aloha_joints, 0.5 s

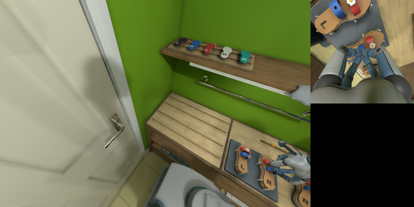R joints 77 -57 12 117 0 51 55, 414 -274 878, 0 0 -100, 27 -96 0, 11, tips 0 -15 156, 13 0 156, 0 14 156, -14 0 156. Torso joints 528. Base. Camera 5 205 1496, 53 35 -77, 55 -83 0
[1.344, -1.000, 0.202, 2.042, -0.004, 0.894, 0.960, 0.07, 0.000, -0.015, 0.156, 0.013, 0.000, 0.156, 0.000, 0.014, 0.156, -0.014, 0.000, 0.156, 0.528, 0.000, 0.000, 0.000]

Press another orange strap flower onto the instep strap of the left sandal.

[1.255, -0.906, 0.338, 1.833, -0.003, 0.946, 0.815, 0.20, 0.000, -0.025, 0.157, 0.025, 0.000, 0.157, 0.000, 0.026, 0.157, -0.025, 0.000, 0.158, 0.529, 0.000, 0.000, 0.000]
